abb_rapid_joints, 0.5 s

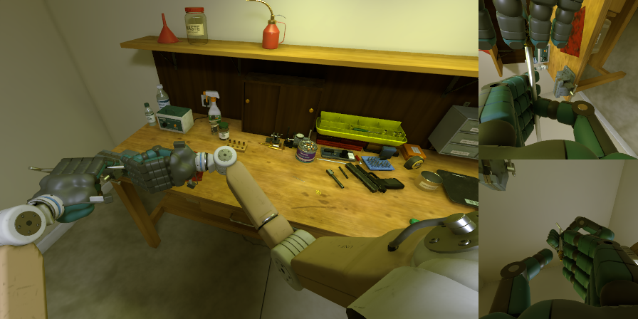R joints 25 5 84 86 -61 -160, 636 24 291, 40 92 0, -92 40 -1, 21, tips 0 -25 180, 43 21 184, 14 21 184, -14 21 184, -43 21 184. L joints 19 6 109 23 -65 -14, 670 139 249, 81 -36 -46, -42 19 -89, 0, tips 0 -29 148, 43 -48 185, 14 -48 185, -14 -48 185, -43 -48 185. Torso joints 687. Camera 96 -39 694, 67 -36 -65, -46 -89 0
T_ROB_R: MoveAbsJ [25.3,4.7,84.1,85.7,-60.8,-159.8], vmax, fine, tool0;
T_ROB_R: g_MoveTo 20.6;
T_ROB_R: Set_thumb [0.0,-24.9,180.4];
T_ROB_R: Set_index [42.7,21.5,183.8];
T_ROB_R: Set_middle [14.2,21.5,183.8];
T_ROB_R: Set_ring [-14.2,21.5,183.8];
T_ROB_R: Set_little [-42.7,21.5,183.8];
T_ROB_L: MoveAbsJ [18.6,6.1,108.7,23.3,-64.7,-14.0], vmax, fine, tool0;
T_ROB_L: g_MoveTo 0.0;
T_ROB_L: Set_thumb [0.0,-28.6,148.4];
T_ROB_L: Set_index [42.7,-47.7,185.3];
T_ROB_L: Set_middle [14.2,-47.7,185.3];
T_ROB_L: Set_ring [-14.2,-47.7,185.3];
T_ROB_L: Set_little [-42.7,-47.7,185.3];
Set_torso [686.6];

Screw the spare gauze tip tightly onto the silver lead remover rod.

T_ROB_R: MoveAbsJ [25.2,4.6,84.2,85.8,-60.7,-161.5], vmax, fine, tool0;
T_ROB_R: g_MoveTo 3.5;
T_ROB_R: Set_thumb [0.0,-12.9,179.4];
T_ROB_R: Set_index [42.7,14.5,183.8];
T_ROB_R: Set_middle [14.2,14.5,183.8];
T_ROB_R: Set_ring [-14.2,14.5,183.8];
T_ROB_R: Set_little [-42.7,14.5,183.8];
T_ROB_L: Set_thumb [0.0,-34.1,145.5];
T_ROB_L: Set_index [42.7,-36.7,184.0];
T_ROB_L: Set_middle [14.2,-36.7,184.0];
T_ROB_L: Set_ring [-14.2,-36.7,184.0];
T_ROB_L: Set_little [-42.7,-36.7,184.0];
